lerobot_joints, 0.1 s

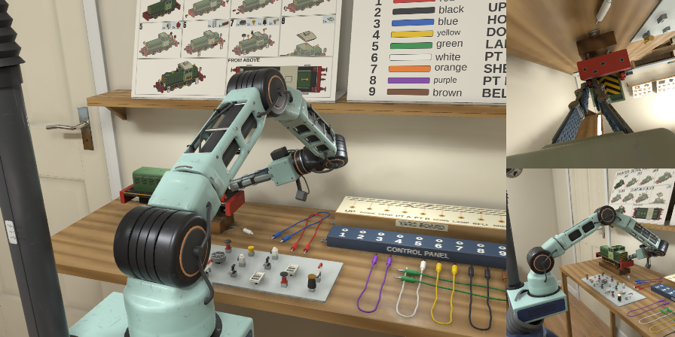R joints 4 58 -10 71 74 88 49, 638 156 918, 1 93 -38, -100 0 -1, 11. Torso joints 274. Base. Camera -542 -390 1376, 88 37 -31, 37 -93 -5
{"j1.pos": 3.9, "j2.pos": 57.9, "j3.pos": -9.9, "j4.pos": 71.1, "j5.pos": 73.9, "j6.pos": 87.9, "j7.pos": 48.8, "grip.pos": 8, "t1.pos": 274.3, "forward.pos": 0.0, "left.pos": 0.0, "turn_left.pos": 0.0}

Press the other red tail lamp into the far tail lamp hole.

{"j1.pos": 3.6, "j2.pos": 58.9, "j3.pos": -10.1, "j4.pos": 70.9, "j5.pos": 73.3, "j6.pos": 86.8, "j7.pos": 48.8, "grip.pos": 0, "t1.pos": 273.3, "forward.pos": -0.1, "left.pos": 0.1, "turn_left.pos": 0.0}
